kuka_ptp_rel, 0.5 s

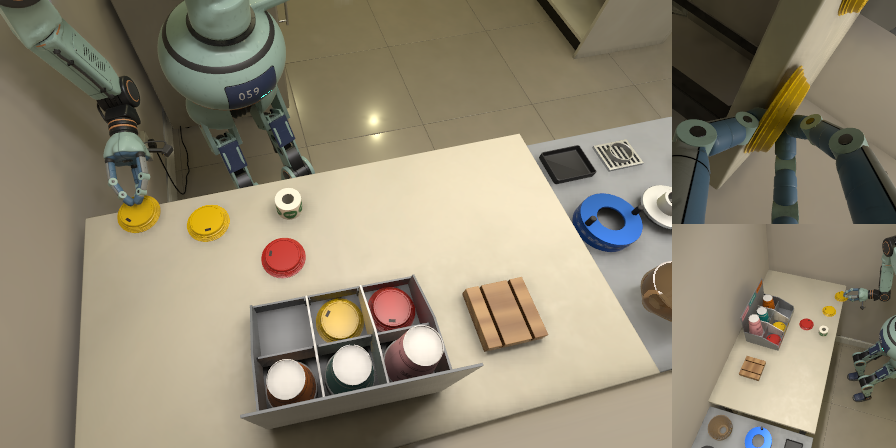R joints 82 63 131 -59 -84 -9, 208 -386 26, 87 -35 -34, 32 -14 94, 10, tips 0 -22 147, 7 6 148, -7 6 148. Torso joints 280. Base. Camera 876 -314 823, -39 28 -88, 58 82 0

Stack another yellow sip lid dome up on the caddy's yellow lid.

PTP_REL {A1 -5.20, A2 -8.21, A3 4.41, A4 4.84, A5 2.53, A6 3.82}
GRIP(0.6)
SET_thumb({thumb_x 0.0, thumb_y 9.7, thumb_z -4.8})
SET_index({index_x -9.9, index_y -5.5, index_z -7.6})
SET_middle({middle_x 10.5, middle_y -6.7, middle_z -8.2})
